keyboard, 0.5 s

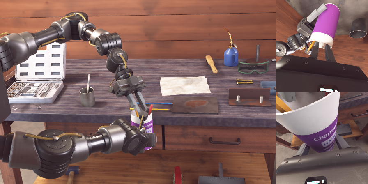R -24 744 1223, 11 50 86, 99 0 -13, 76. L -25 625 1234, 39 67 -63, 79 11 61, 22. Camera 1609, -2 41 91, 100 6 0

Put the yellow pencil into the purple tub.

R> x6 L> a4 r17 w6 z14
